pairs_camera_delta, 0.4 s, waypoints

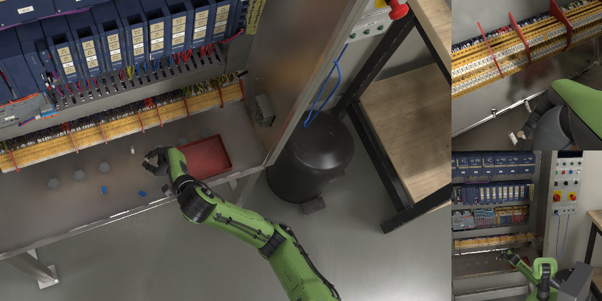R -206 27 1395, -82 -2 57, 26 -90 35, 0, tips 15 36 124, 16 57 125, 7 45 63, -10 43 55. Camera 1406, 11 -36 -93

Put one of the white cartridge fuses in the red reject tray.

position x=+77 y=-18 z=+23 rotation rx=-0.3 ry=+5.6 rz=+9.7 grip=+1 thumb thumb_x=+1 thumb_y=+8 thumb_z=-2 index index_x=+1 index_y=-7 index_z=-2 middle middle_x=+0 middle_y=+0 middle_z=+0 ring ring_x=+0 ring_y=+0 ring_z=+0
